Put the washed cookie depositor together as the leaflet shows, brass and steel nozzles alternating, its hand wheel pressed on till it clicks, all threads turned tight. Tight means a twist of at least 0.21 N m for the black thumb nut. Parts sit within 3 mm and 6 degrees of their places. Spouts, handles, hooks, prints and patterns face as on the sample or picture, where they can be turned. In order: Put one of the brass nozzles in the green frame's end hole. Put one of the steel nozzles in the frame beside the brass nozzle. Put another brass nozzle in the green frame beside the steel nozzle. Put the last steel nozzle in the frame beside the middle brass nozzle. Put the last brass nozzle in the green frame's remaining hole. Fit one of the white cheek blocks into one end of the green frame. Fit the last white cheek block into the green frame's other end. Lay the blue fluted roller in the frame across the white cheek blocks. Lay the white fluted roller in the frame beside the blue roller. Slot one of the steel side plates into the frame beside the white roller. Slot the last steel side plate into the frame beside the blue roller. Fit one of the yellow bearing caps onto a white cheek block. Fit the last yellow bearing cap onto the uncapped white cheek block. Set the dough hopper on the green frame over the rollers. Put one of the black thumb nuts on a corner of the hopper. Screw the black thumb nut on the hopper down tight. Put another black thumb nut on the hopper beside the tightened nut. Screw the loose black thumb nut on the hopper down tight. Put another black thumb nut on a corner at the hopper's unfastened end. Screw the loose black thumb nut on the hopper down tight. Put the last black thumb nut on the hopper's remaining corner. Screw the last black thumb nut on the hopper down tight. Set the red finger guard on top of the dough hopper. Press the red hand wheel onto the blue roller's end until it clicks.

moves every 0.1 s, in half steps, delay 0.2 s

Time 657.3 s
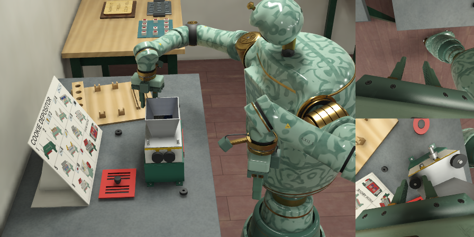C534 R466743630499600500599501484037e509695689 L543702471500600500525500597043e605667439

R500500500500392500500
R501500502500394500500
R500498500500394500500
R500498500500394500500
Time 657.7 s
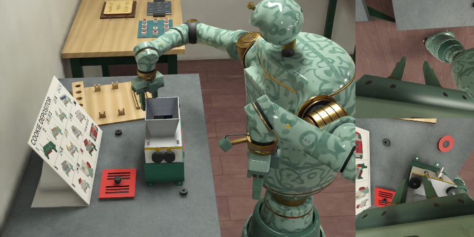C534 R466743630499600500580500560037e509693689 L543702471500600500525500597043e605667439

R500498500500394500500
R503500501500392500500
R503500501500392500500e502486503
R500498500500394500500
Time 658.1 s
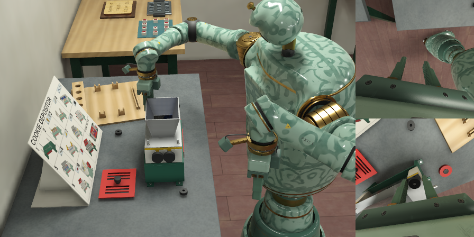C534 R466743630500600500523500597037e509692689 L543702471500600500525500597043e605667439

R500498500500394500500
R500500500498392501500
R500500500498394501500
R502498499500394500500
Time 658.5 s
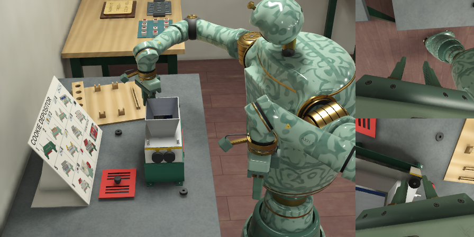C534 R466743630500600501445499584037e509689689 L543702471500600500525500597043e605667439

R502500499500394500500
R500500500500392500500
R501500502500392500500
R500498500500394500500
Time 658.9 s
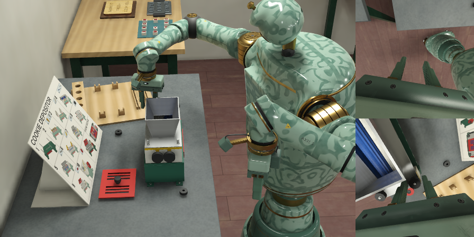C534 R466743630499600500400499509037e509688690 L543702471500600500525500597043e605667439

R500498500500394500500
R502500499500394500500e501486502
R502500499500392500500
R500498500500392500500
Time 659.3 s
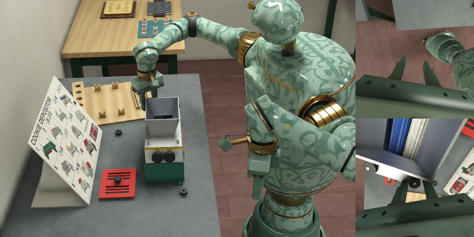C534 R466743630500600500425500434037e509687690 L543702471500600500525500597043e605667439

R501498502500400500500
R501500502500438500500
hold
hold
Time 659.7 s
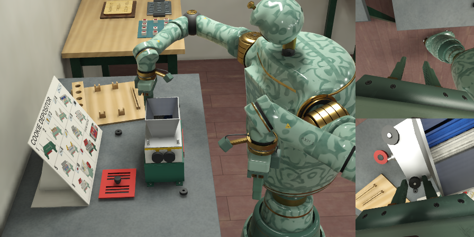C534 R466743630499600500489500401037e509684690 L543702471500600500525500597043e605666439

hold
R500498500500544500479
R500498500500590500500
R500500500500606500500
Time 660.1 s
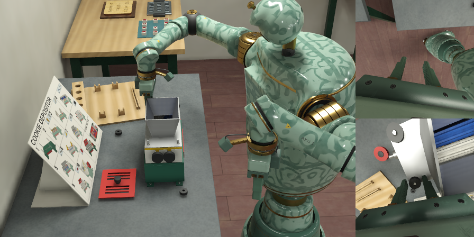C534 R466743630500600500489500401037e509684690 L543702471500600500525500597043e605666439

R500500500500606500500
R500500500500606500500
R500500500500608500500
R501500502500608500500
